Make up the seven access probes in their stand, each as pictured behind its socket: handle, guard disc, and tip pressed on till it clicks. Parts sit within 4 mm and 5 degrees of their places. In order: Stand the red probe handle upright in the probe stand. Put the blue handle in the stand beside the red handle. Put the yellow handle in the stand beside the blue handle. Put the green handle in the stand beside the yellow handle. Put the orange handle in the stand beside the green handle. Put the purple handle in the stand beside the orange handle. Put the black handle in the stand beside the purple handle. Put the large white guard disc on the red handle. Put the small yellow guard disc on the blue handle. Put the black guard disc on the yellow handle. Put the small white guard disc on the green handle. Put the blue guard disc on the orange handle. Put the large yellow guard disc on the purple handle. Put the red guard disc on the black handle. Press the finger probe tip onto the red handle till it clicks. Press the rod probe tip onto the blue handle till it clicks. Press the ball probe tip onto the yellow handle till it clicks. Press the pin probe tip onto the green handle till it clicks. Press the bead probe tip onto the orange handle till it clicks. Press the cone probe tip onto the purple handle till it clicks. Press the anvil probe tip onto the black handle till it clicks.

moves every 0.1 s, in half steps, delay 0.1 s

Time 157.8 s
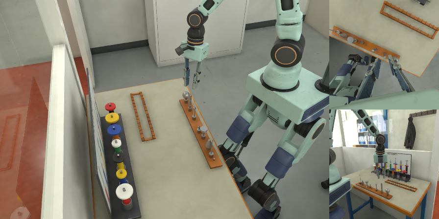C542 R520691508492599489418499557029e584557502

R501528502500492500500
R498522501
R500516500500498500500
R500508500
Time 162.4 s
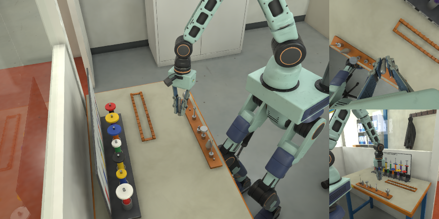C542 R506705480493599489411499545016e563565495

R451478404500502500500
R453480404500504500500
R453480404498506501500
R453482404499508503500
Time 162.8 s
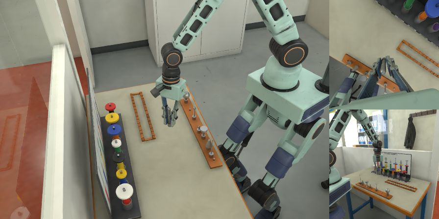C542 R496701460494599490411499547016e559568484

R453482404499508503500
R452484402500508500500
R452486402500510500500
R453486404499510503500
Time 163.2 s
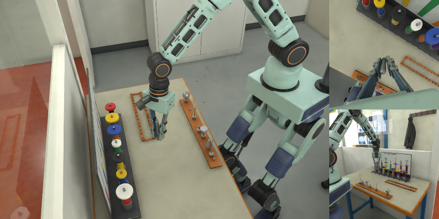C542 R485696438493599490414499552016e554574474

R453486404497510503500
R453488404499512503500
R450490402498514501500
R452490402498514501500
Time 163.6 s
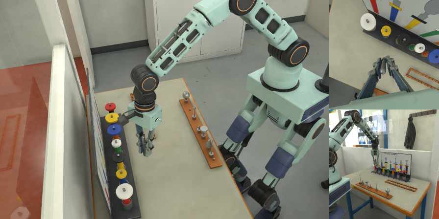C542 R475694417492599491419499559016e548583462

R453492406497514503500
R456494413497510503500
R462496426
R472502444
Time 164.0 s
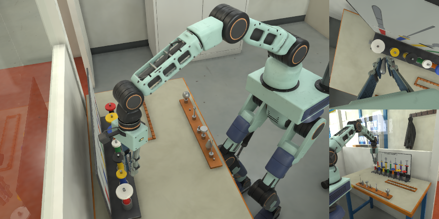C542 R465692397491599491425500566016e542599450

R478506459
R486510477
R496514493
R500510500
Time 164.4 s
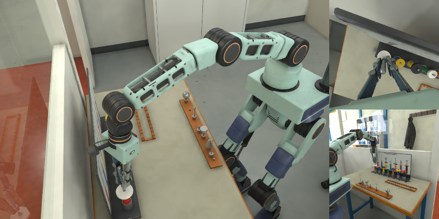C542 R460693388491599490425500566016e538612445

hold
hold
hold
R499500498
R499500496501500502500
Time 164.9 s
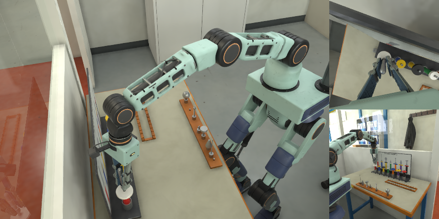C542 R460695388490599490425500566016e538612445

R499504498
R500506500
R500512500
R500516500
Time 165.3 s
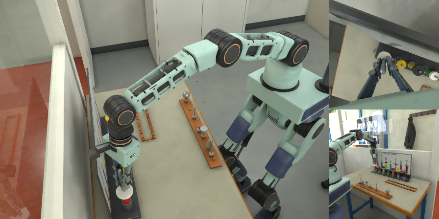C542 R460695388490599490425499566016e538612444

R500522500
R500526500
R500530500
R501532502
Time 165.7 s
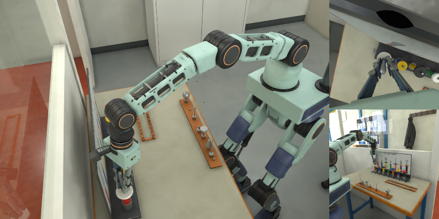C542 R460699387489599490425499566016e538613444

R501530502
hold
R501522502
R500510500
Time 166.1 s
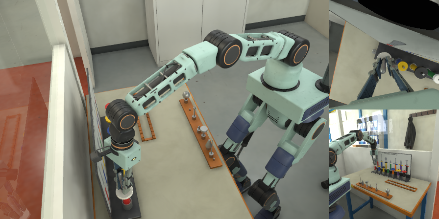C542 R460699387489599489425499566016e538613444

R500500500
R500494500
R501492502
hold
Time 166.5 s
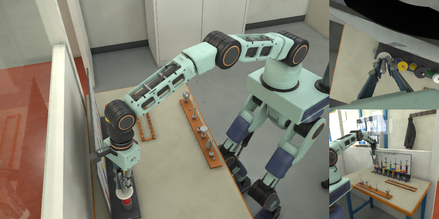C542 R460699387490599490425499566016e538613444

hold
hold
R500502500
R500506500
hold
